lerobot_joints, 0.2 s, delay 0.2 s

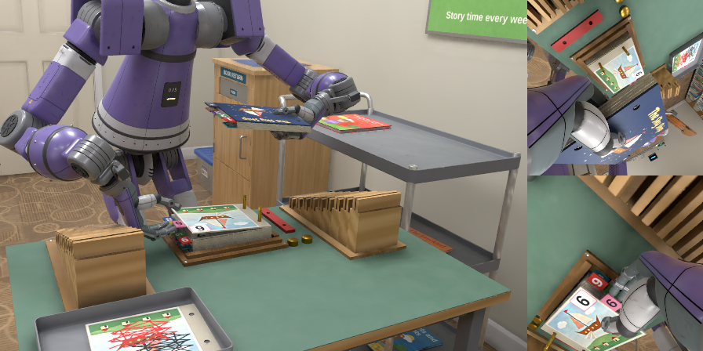R joints 11 37 5 110 74 -85 109, 366 -202 79, 16 95 -26, -4 -25 -97, 34, tips 15 23 124, 21 71 125, 4 71 125, -12 72 122. L joints 39 54 -24 112 121 -74 107, 365 92 267, -18 -94 27, 5 27 96, 12, tips 16 -35 124, 21 -63 125, 5 -62 125, -13 -60 122. Torso joints 457. Base. Camera 1293 -787 538, -70 64 -31, 66 75 4
{"right_j1.pos": 11.4, "right_j2.pos": 37.2, "right_j3.pos": 4.9, "right_j4.pos": 110.2, "right_j5.pos": 73.8, "right_j6.pos": -85.0, "right_j7.pos": 108.9, "right_grip.pos": 35, "right_thumb_x.pos": 14.8, "right_thumb_y.pos": 22.6, "right_thumb_z.pos": 124.1, "right_index_x.pos": 20.8, "right_index_y.pos": 71.5, "right_index_z.pos": 125.4, "right_middle_x.pos": 4.2, "right_middle_y.pos": 71.2, "right_middle_z.pos": 125.3, "right_ring_x.pos": -12.2, "right_ring_y.pos": 71.5, "right_ring_z.pos": 122.0, "left_j1.pos": 38.7, "left_j2.pos": 54.0, "left_j3.pos": -23.6, "left_j4.pos": 112.3, "left_j5.pos": 121.2, "left_j6.pos": -73.9, "left_j7.pos": 106.7, "left_grip.pos": 13, "left_thumb_x.pos": 15.5, "left_thumb_y.pos": -34.8, "left_thumb_z.pos": 123.5, "left_index_x.pos": 20.6, "left_index_y.pos": -62.6, "left_index_z.pos": 124.7, "left_middle_x.pos": 4.6, "left_middle_y.pos": -61.9, "left_middle_z.pos": 124.7, "left_ring_x.pos": -12.6, "left_ring_y.pos": -59.9, "left_ring_z.pos": 121.7, "t1.pos": 457.2, "forward.pos": 0.0, "left.pos": 0.0, "turn_left.pos": 0.0}

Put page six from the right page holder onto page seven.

{"right_j1.pos": 8.8, "right_j2.pos": 38.9, "right_j3.pos": 9.3, "right_j4.pos": 109.5, "right_j5.pos": 77.9, "right_j6.pos": -85.7, "right_j7.pos": 106.3, "right_grip.pos": 35, "right_thumb_x.pos": 14.9, "right_thumb_y.pos": 22.3, "right_thumb_z.pos": 124.2, "right_index_x.pos": 20.1, "right_index_y.pos": 71.2, "right_index_z.pos": 125.5, "right_middle_x.pos": 4.4, "right_middle_y.pos": 71.3, "right_middle_z.pos": 125.2, "right_ring_x.pos": -12.6, "right_ring_y.pos": 70.9, "right_ring_z.pos": 122.0, "left_j1.pos": 40.2, "left_j2.pos": 48.2, "left_j3.pos": -29.0, "left_j4.pos": 111.5, "left_j5.pos": 113.8, "left_j6.pos": -70.2, "left_j7.pos": 107.3, "left_grip.pos": 0, "left_thumb_x.pos": 16.4, "left_thumb_y.pos": -62.7, "left_thumb_z.pos": 110.5, "left_index_x.pos": 19.5, "left_index_y.pos": -46.3, "left_index_z.pos": 118.9, "left_middle_x.pos": 4.8, "left_middle_y.pos": -54.8, "left_middle_z.pos": 122.2, "left_ring_x.pos": -11.6, "left_ring_y.pos": -55.5, "left_ring_z.pos": 120.4, "t1.pos": 457.2, "forward.pos": 0.1, "left.pos": 0.1, "turn_left.pos": 0.0}
